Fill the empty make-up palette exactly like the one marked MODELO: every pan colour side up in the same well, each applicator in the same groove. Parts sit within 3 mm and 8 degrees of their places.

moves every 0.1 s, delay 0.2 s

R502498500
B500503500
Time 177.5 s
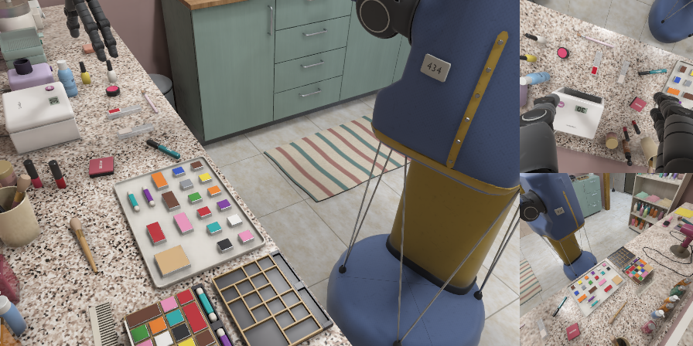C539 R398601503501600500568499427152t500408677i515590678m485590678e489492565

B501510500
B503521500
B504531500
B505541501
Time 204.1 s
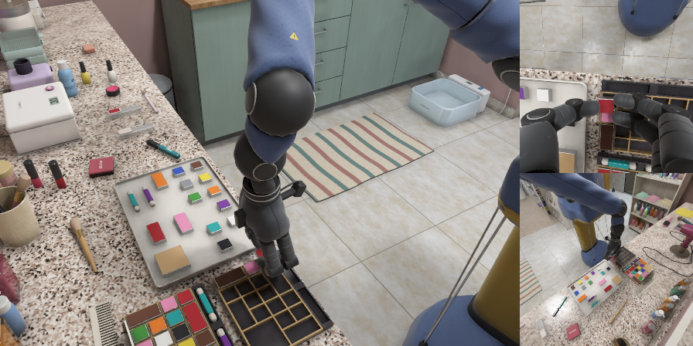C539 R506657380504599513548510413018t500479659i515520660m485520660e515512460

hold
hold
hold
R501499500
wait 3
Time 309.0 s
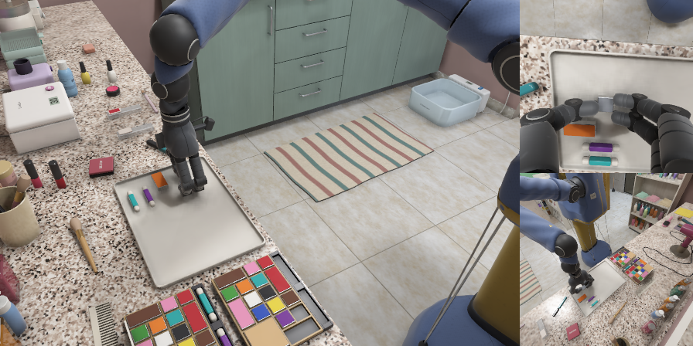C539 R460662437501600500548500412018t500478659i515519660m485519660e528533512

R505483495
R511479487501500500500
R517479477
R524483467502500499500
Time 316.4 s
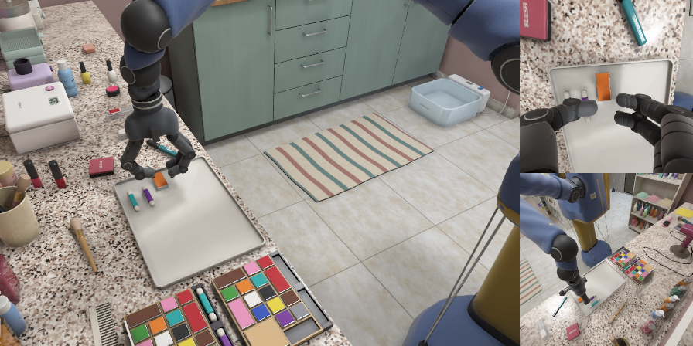C539 R445655439501600500591499541025t500475659i515524660m485523660e525523500

R499503503
hold
R501499500
hold
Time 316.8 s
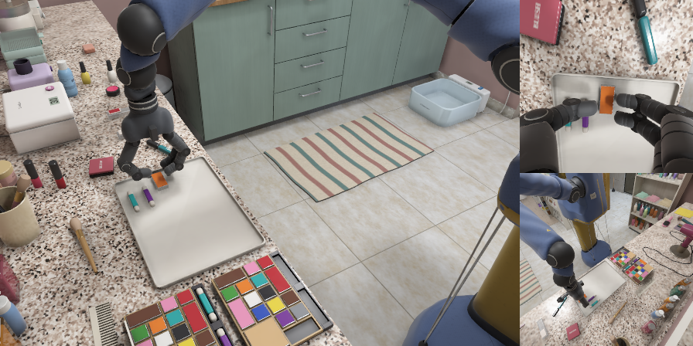C539 R443657441501600500587500549025t500475659i515524660m485523660e525523500

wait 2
R502505500
R502512500
R502511501500499500500
R501505501t500504500i500495500m500496500
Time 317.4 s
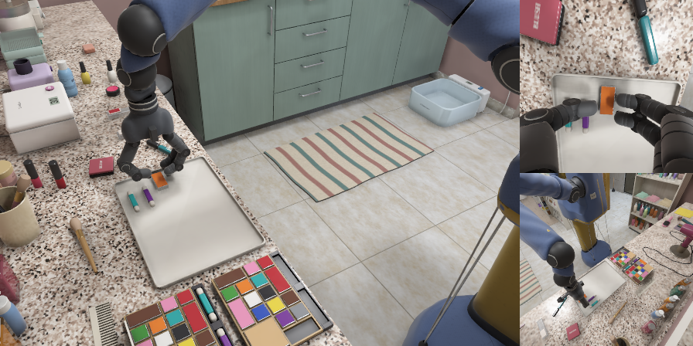C539 R443659441501600500587499548025t500475659i515524660m485523660e524524500

R502501500500500500500t500505500m500495500
R502499499i500495500m500495500
Rt500503500i500494500m500495500
Rt500500499i500498499m500499499
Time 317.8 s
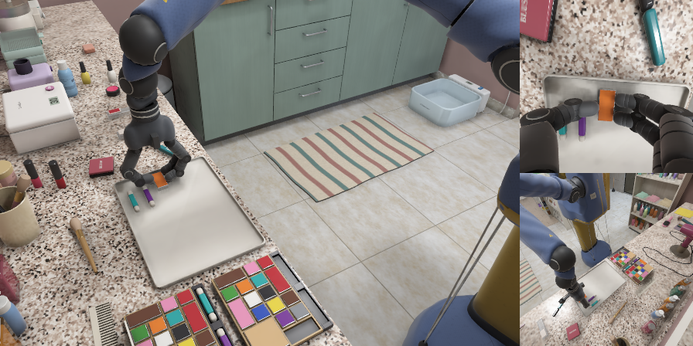C539 R443662441501600500587499549019t500479659i515520661m485520660e523525499

Rt500502497i500497497m500497498
Rt500505496i500496497m500496497
R502497499
R503490498500503501500t500507497i500495498m500495498
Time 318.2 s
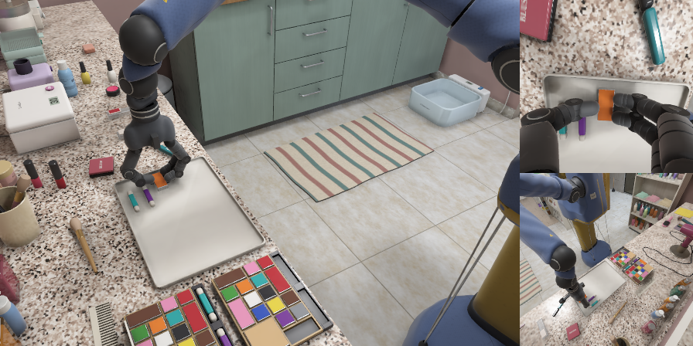C539 R443662441501600500587499549019t500478659i515519660m485519660e523525499

R506482495500506501500
R513478486500511501500
R521478476500515501500
R529483465500517501500
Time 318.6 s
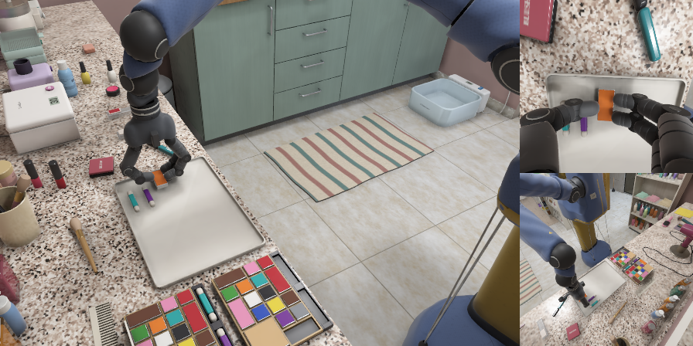C539 R445658439500600500590500543018t500478659i515519660m485519660e525523501

R534490459500518501500
R536495456501518501500e493502489
R536498456500518500500e491501485
R537499456500518500500e490499481
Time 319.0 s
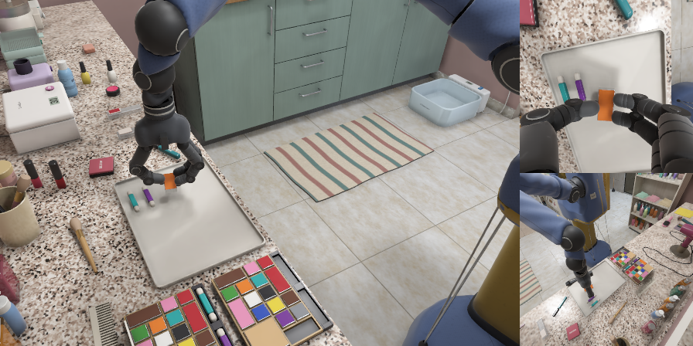C539 R457652424498600501598502519018t500478659i515519660m485519660e525521499

R537498456500517501500e490496478
R537498456500517501500e490494474
R537498456499518500500
R537499455500518500500
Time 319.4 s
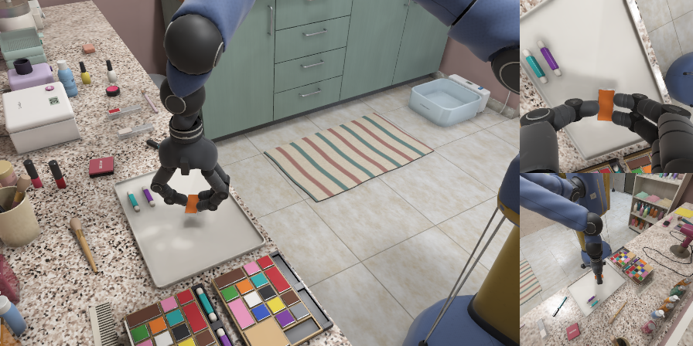C539 R472652405496600503600504493018t500478659i515519660m485519660e521518489

R536499455500518500500
R536498455500518500500
R537498456500517500500
R537498456500517500500
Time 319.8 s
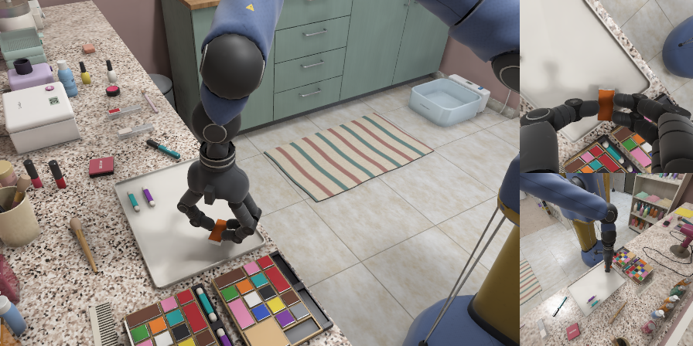C539 R488652386496600505594506466018t500478659i515519660m485519660e518513472

R536499456500518500500
R537499456500518500500e493499457
R537499456500518500500
R534500458500518500500
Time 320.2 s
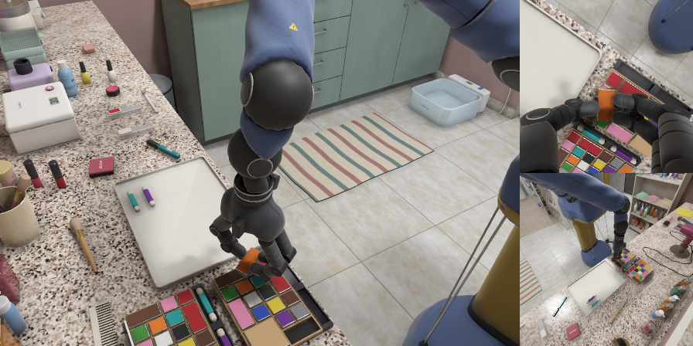C539 R503652368496600508582508443018t500478659i515519660m485519660e515509451

R530502462500517500500
R526505468500517500500
R521506475500517499500
R514506484500514499500
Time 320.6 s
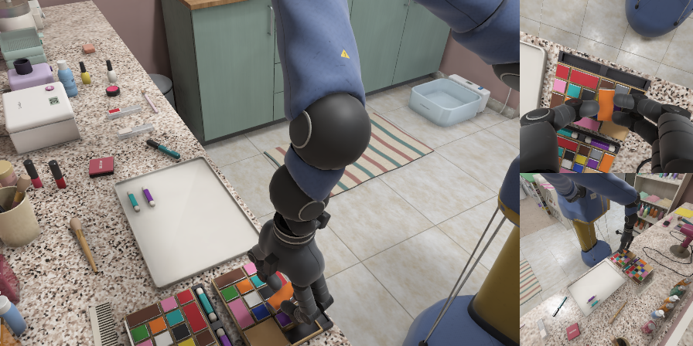C539 R517654351498599510564509424018t500478659i515519660m485519660e515508432

R508506491500509500500
R504504496500504500500
R503502498
hold
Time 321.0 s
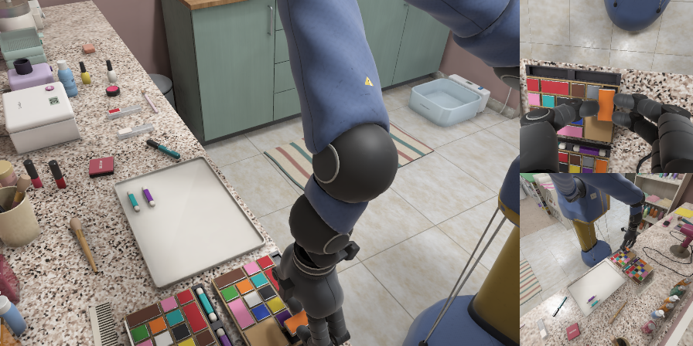C539 R522657344500599511549510414018t500478659i515519660m485519660e514510426

R501499500499500500500
hold
hold
hold
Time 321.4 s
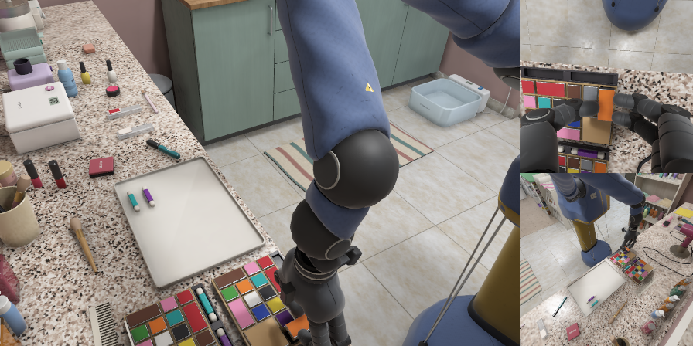C539 R522657344500599511549509413018t500478659i515519660m485519660e514511426

R501500500
R501502500500501500500e497507498
R501503500500502501500e496508498
R501503500
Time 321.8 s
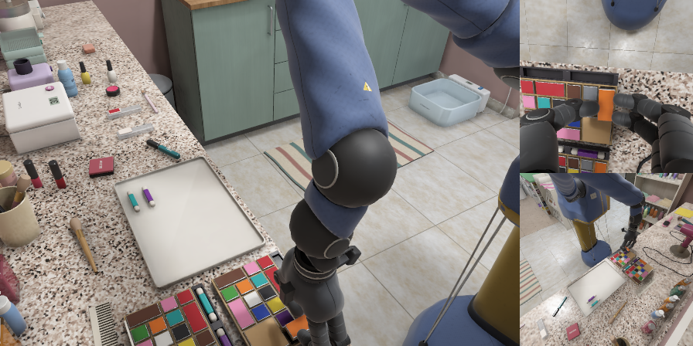C539 R522658344500599511549509413018t500478659i515519660m485519660e514511426

R501502499
R501501498
R500500498499500500500
R501501499496500500500
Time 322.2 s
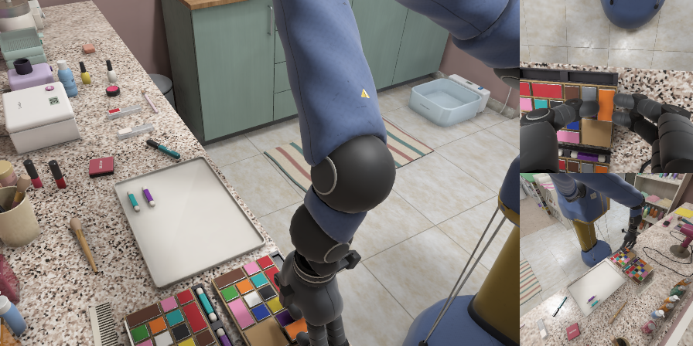C539 R522660344500599511547510413018t500478659i515519660m485519660e513513425

R501502501494500500500
R501501502493500500500
R501500501495500500500
R502499500497500500500
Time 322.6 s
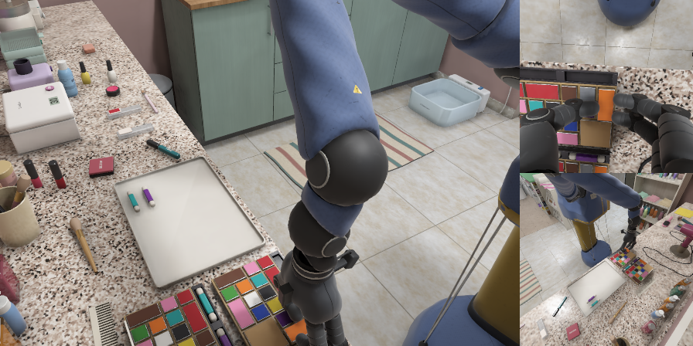C539 R522661344500600504547503412018t500478659i515519660m485519660e511515432

hold
R502498500
hold
Rt500503498i500497499m500497499
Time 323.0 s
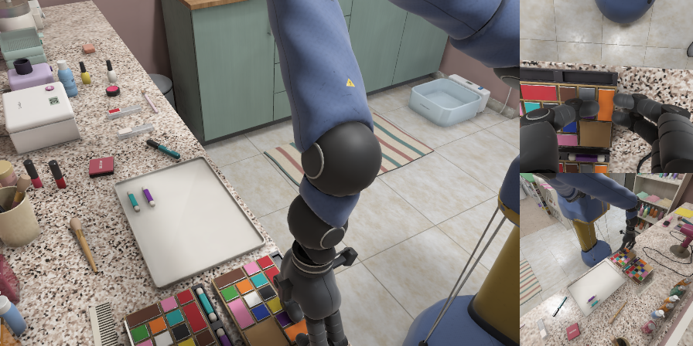C539 R522661344500600501548501412018t500478659i515519660m485519660e511516435

R501500500t500499500i500499500m500499500
Rt500498500i500502500m500502500
R501498500t500497500i500503500m500503500
R500493501500498500500t500496500i500504500m500504500
R498486503500496500500t500498500i500503500m500503500
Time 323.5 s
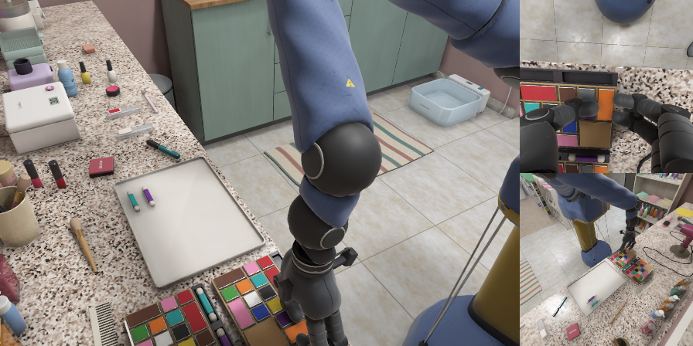C539 R522661344500600501547501412021t500477659i515520660m485520660e511516435

R492482509500492500500t500503499i500498499m500498499
R483482517500487500500t500506499i500495499m500496499
R473485525500483500500t500502500i500499500m500499500e503499532
R466489531501482500500t500503499i500498499m500499499e502503536
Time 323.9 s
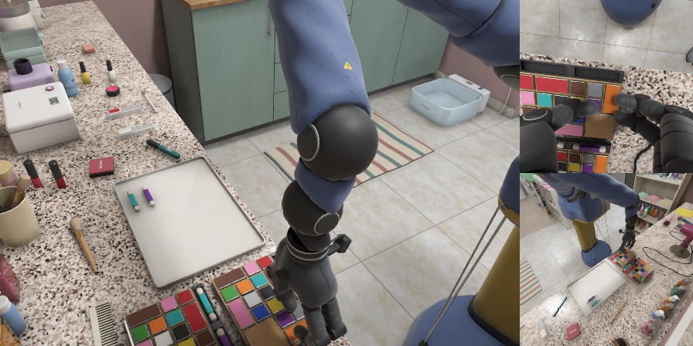C539 R518655348500600501558500418020t500478658i515520660m485521660e513512441

R461493535501482501500t500502500i500499500m500498500
R461496536501482501500t500501500m500499500
R461498536500482501500t500502499i500497499m500497499
R461498536500483501500t500500501i500499500m500500501
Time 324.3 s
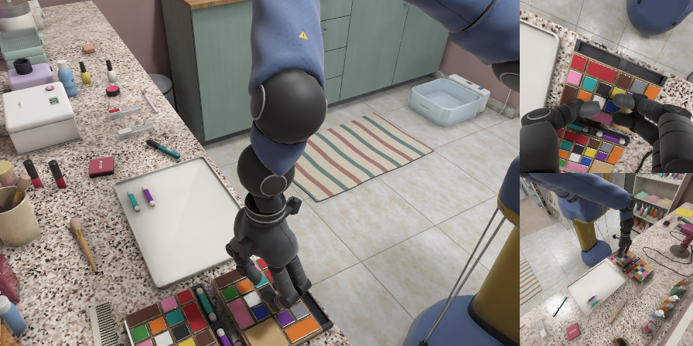C539 R501652362500600500578500437016t500480658i515519660m485519659e514513457

R460498536501483501500t500502499i500498499m500498499e502508527
R461498536501482501500t500500501i500500501m500500501
R460498536501482501500i500501501
R461498536501482501500
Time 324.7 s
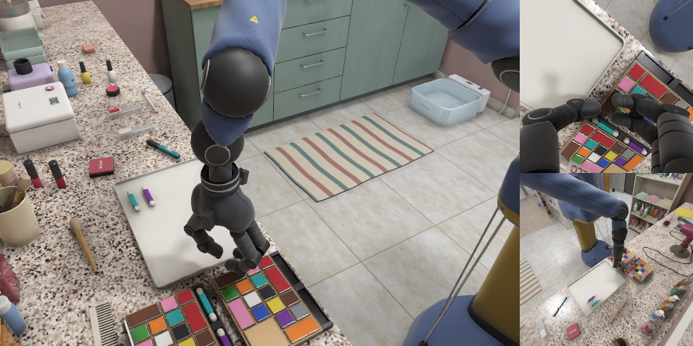C539 R484652377500600500591500460014t500481658i515517659m485518659e516516470

R460498536501482501500
R461498536501482501500
R461498536501483501500
R461498536501483501500e500505508
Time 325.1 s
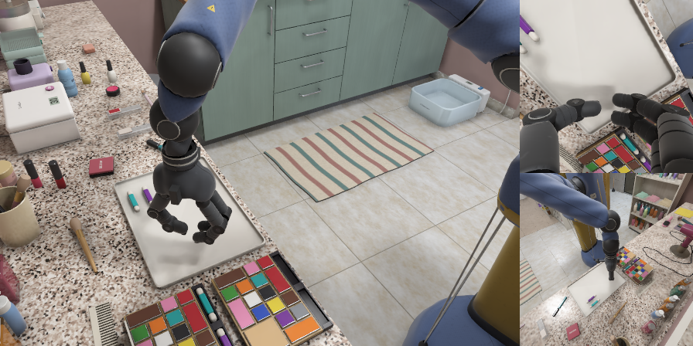C539 R466652393501600500599499486015t500481658i515518660m485518660e518517478

R460498536501482501500e499505505
R461498536501482501500
R462498535501482501500
R465500532500482501500
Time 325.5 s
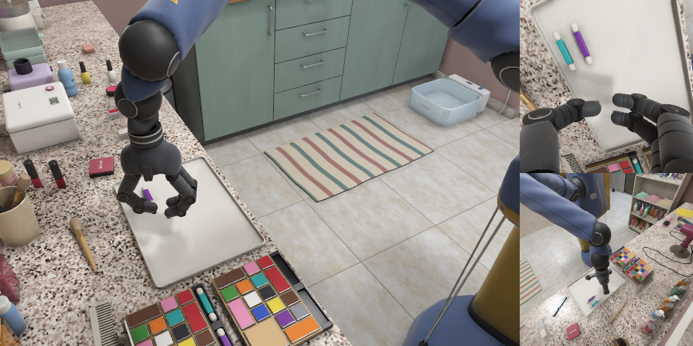C539 R449652408501600500599499512015t500481658i515518660m485518660e518518481

R470503528501482501500
R476505522501483501500
R483506516501485501500
R490507510500489501500
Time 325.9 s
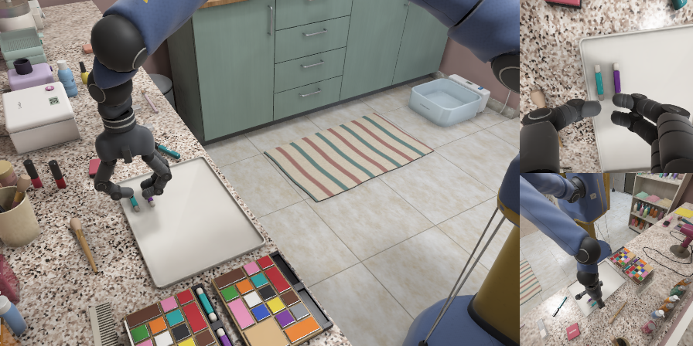C539 R435654420501600500593499538015t500481658i515518660m485518660e517518478

R496504505500493501500
hold
R501499500
hold
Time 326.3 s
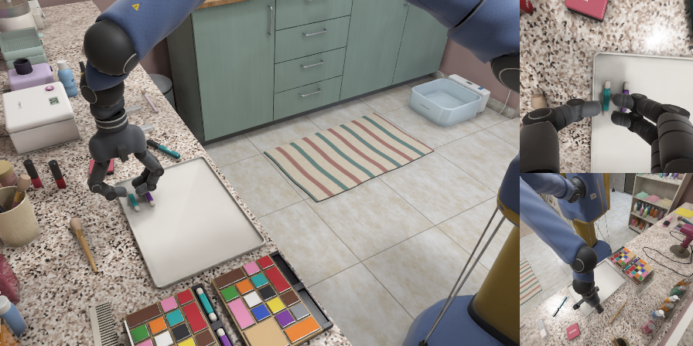C539 R432657423501600500587499549015t500481658i515518660m485518660e517518477

hold
hold
R502505500
R502512500
R501512501
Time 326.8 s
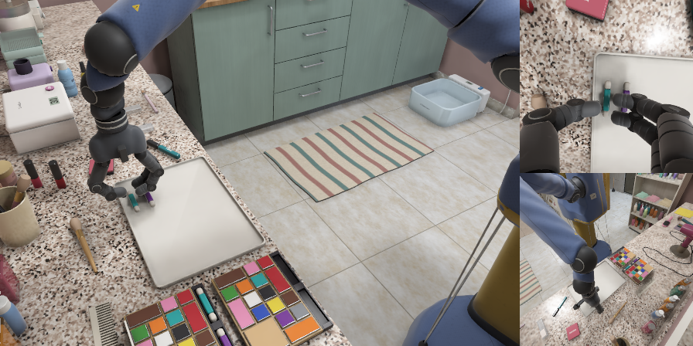C539 R432658423500600500587500548015t500481658i515518660m485518660e516519477

R500506501t500504500i500496500m500496500
R501501499t500505500i500495500m500495500
Ri500495500m500495500
R502498499t500504500i500495500m500495500
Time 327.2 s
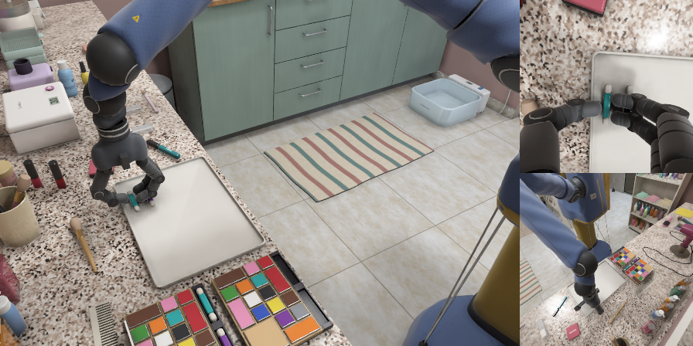C539 R431662423501600500588499548009t500484658i515515660m485515660e515521476

Rt500503500i500495500m500495500
R502498500t500499500i500499500m500499500
Rt500501498i500498498m500498498
R502497500t500504496i500497497m500497497
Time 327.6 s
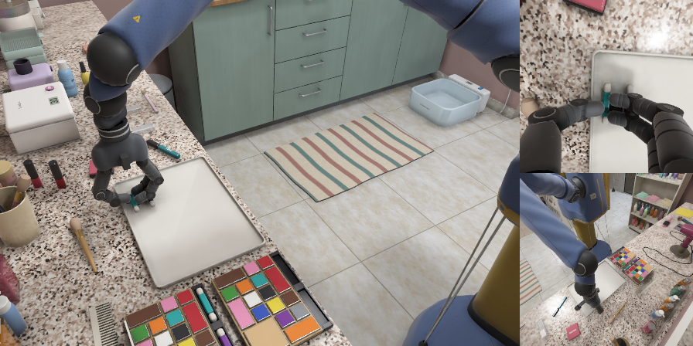C539 R432662423500600500588500548005t500485659i515512661m485512661e515521476

R503490499t500506496i500496497m500496497
R507483497
R517479491t500506497i500495498m500495498
R527479486501500500500
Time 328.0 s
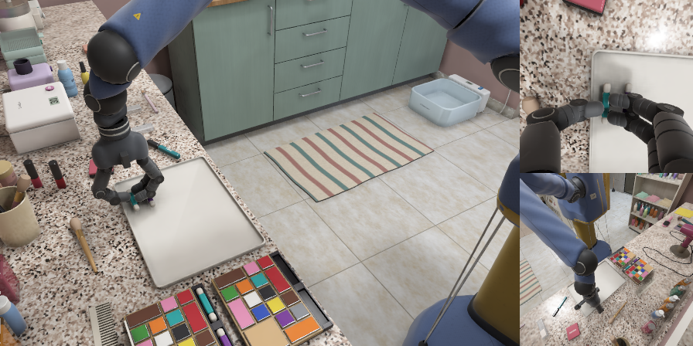C539 R433659423500600500588500548005t500485658i515512660m485512660e516519477

R537483479e506492506
R544489475501500500500
R548495474
R549497473
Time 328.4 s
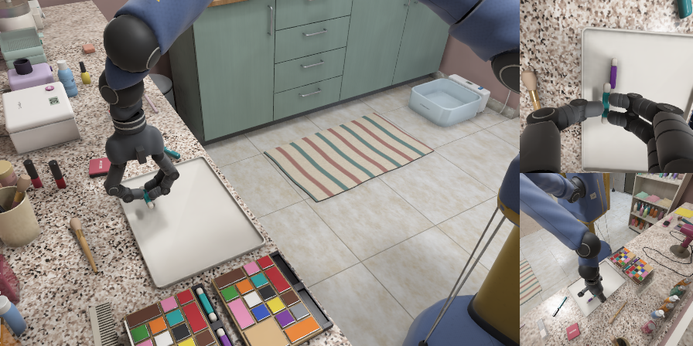C539 R447653415499600501588500548005t500485659i515512660m485512660e520514481

R549498473
R549498473501500500500
R549499473
R549499472
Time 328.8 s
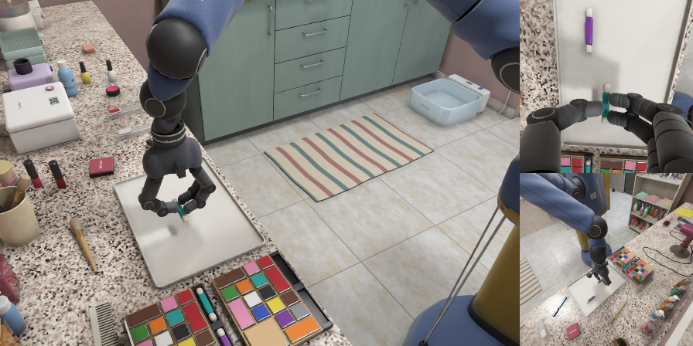C539 R468652403499600502588500548005t500485659i515512660m485512660e523510481

R548499473500500499500
R548499474
R549499473
R548499473500500500500e496497482
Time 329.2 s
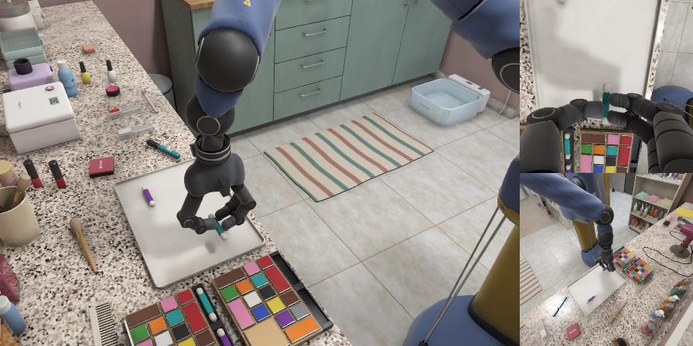C539 R488652392498600503588500548005t500485659i515512660m485512660e523507476

R546500474e496498480
R542503477e496498478
R535505481500500499500e495500479
R527506485e494502481
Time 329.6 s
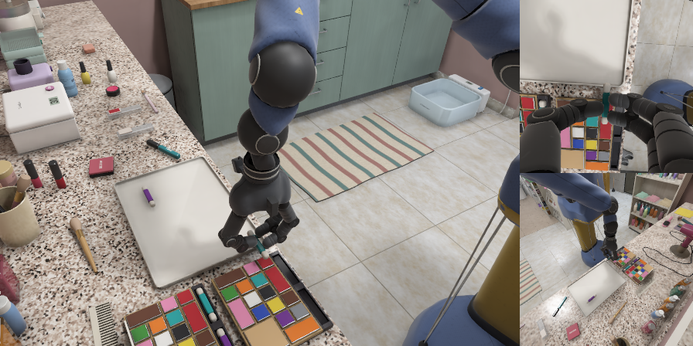C539 R507653381498600504588500548005t500485659i515512660m485512660e522504467

R518507490500500500500e494504487
R510506495500500500500
R506504497
hold
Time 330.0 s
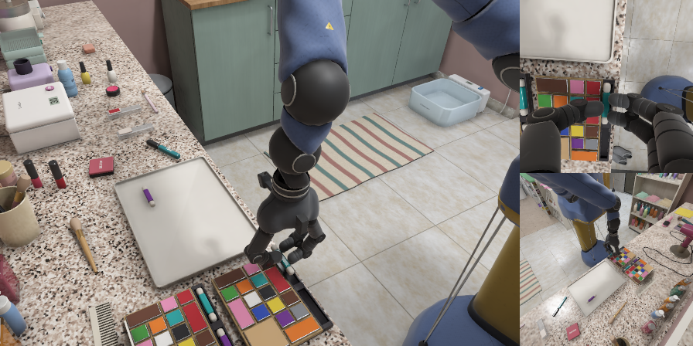C539 R515657377497600505588500548005t500485659i515512660m485512660e520504460

R502500500
R502499500
hold
hold
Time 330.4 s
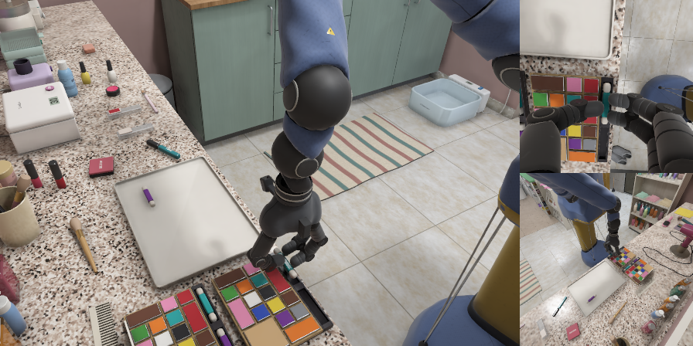C539 R516657376498600505588500548005t500485659i515512660m485512660e520504459

R501499500
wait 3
R502500499
R502502499
R502503499
R502504499
R502503499
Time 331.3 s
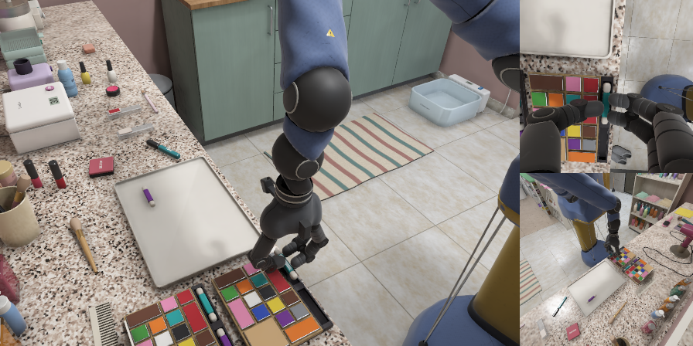C539 R516658376498600505588499548005t500485659i515512660m485512660e519505458

R502502499
R501501499499500500500
R501501500497500499500
R501501501496500498500
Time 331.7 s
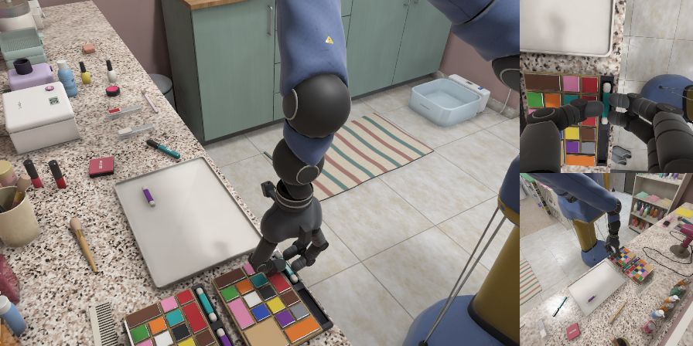C539 R517660376498600505588499548005t500485659i515512660m485512660e519506458

R501500501
hold
hold
hold
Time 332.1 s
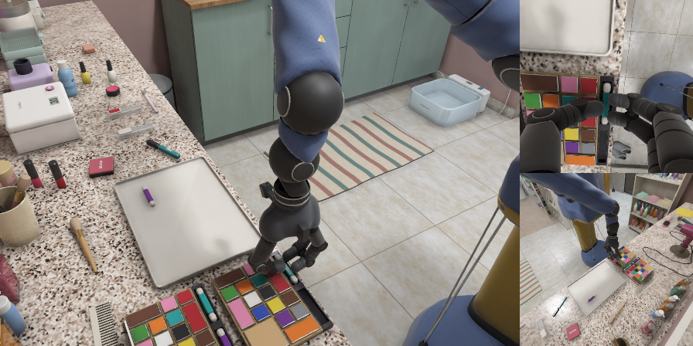C539 R516661376500600501588499548005t500485659i515512660m485512660e518508462

R501499500t500505497i500496498m500496498
R501500500t500502499i500498499m500499499
R501499500t500499500i500501500m500501500
R501496500t500498500i500502500m500502500
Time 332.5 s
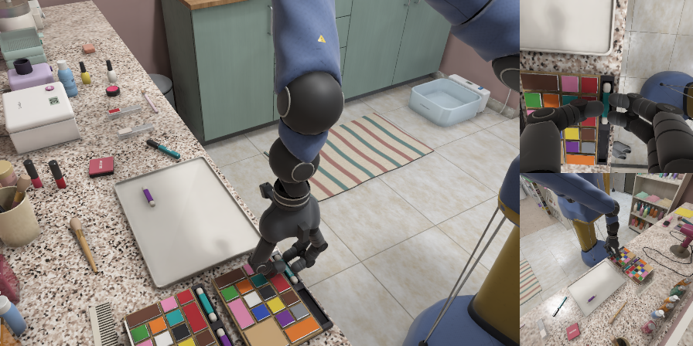C539 R516661376500600501588500548005t500485659i515512660m485512660e518508462

R499490502t500496500i500504500m500504500
R496484504t500497500i500504500
R487482510
R477482517
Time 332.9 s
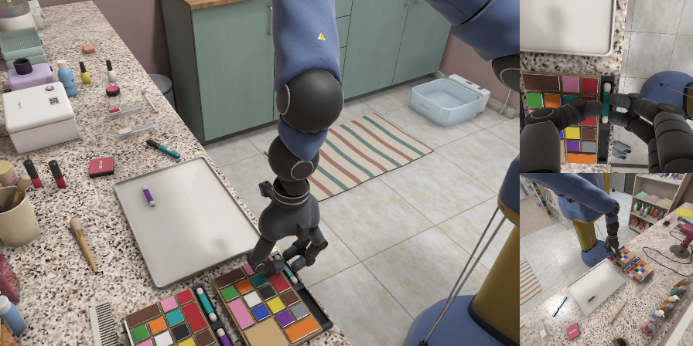C539 R516659376500600501588500548010t500482658i515515660m485515660e520506464

R467487523
R461491527
R459495529
R458497530e501512522
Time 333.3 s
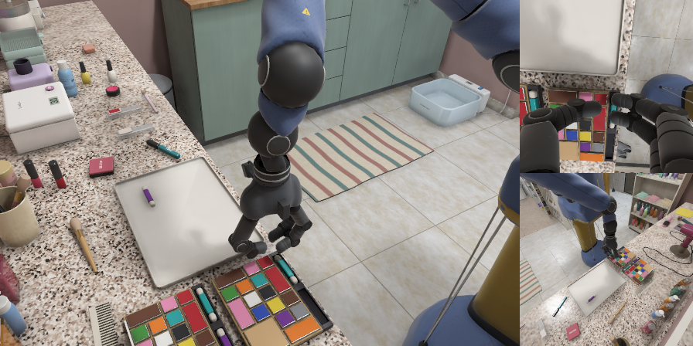C539 R504653384500600500588500548012t500482658i515517660m485516660e523507476

R458498529
R458499529
R458498529
R458498530
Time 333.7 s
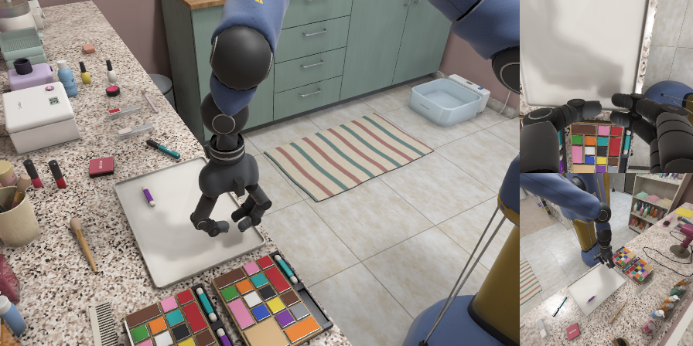C539 R485652396501600500588499548012t500481658i515517660m485516660e524511485

R458498530
R458498529
R458498529
R459498529
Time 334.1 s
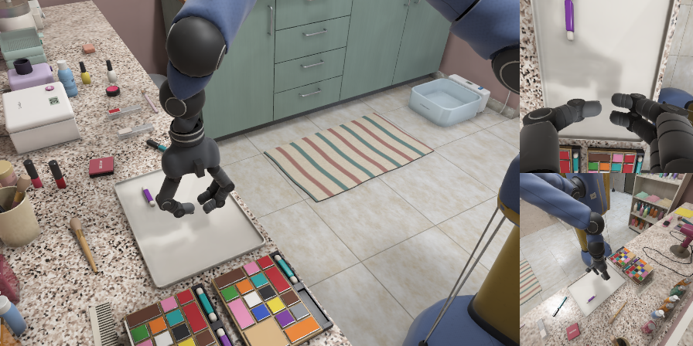C539 R467652409501600500588499548013t500481658i515517660m485516660e524513488

R462500527
R464502525
R471505521
R477506516
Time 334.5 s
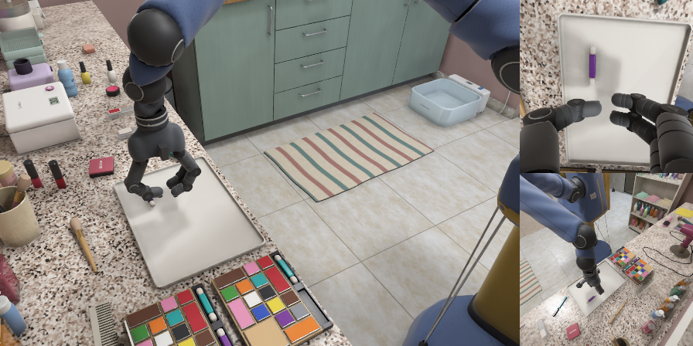C539 R449653421501600500588499548013t500481658i515517660m485516660e522515487

R486506511
R493505506500500500500
R498503502
hold
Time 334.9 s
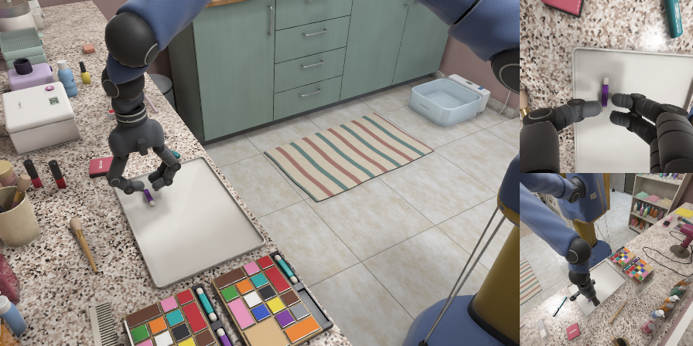C539 R440656427501600500588499548013t500481658i515517660m485516660e520518485

hold
hold
hold
R501506500
R501512500
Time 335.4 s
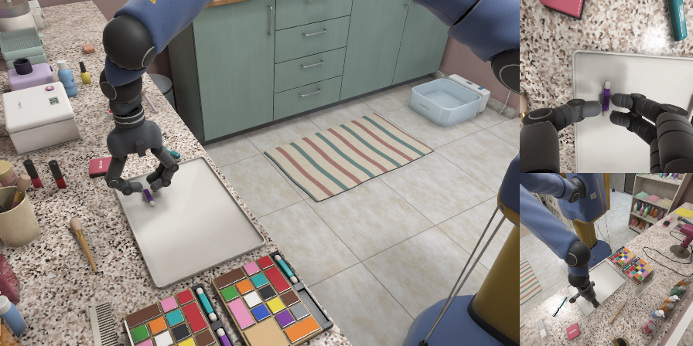C539 R439657427501600500588499548013t500481658i515517660m485516660e520518485

R501512501
R501506501500500501500t500505500i500495500m500495500
R501501500t500506500
R502498499t500506500i500495500m500495500
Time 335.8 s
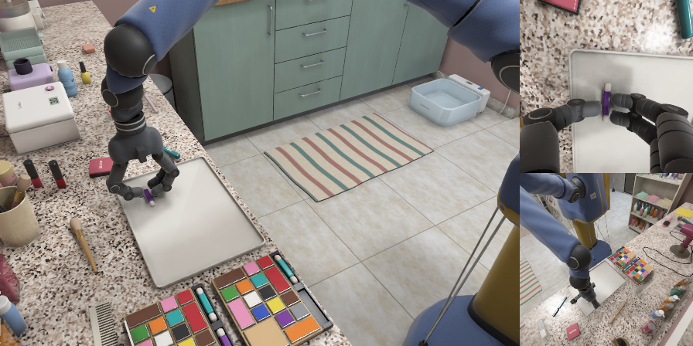C539 R439662428501600500588499548012t500482658i515517660m485516660e519520485

Rt500504500i500494500m500495500
Rt500500499i500498499m500498499
Rt500503497i500497497m500496497
Rt500505495i500495496m500495496
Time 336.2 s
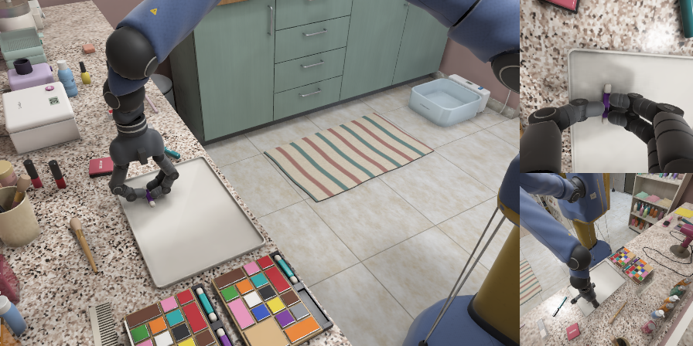C539 R439662428500600500588499548004t500486660i515513662m485513662e519520485

R501497499t500506496e497506500
R503490498t500507496
R507483495
R516478488
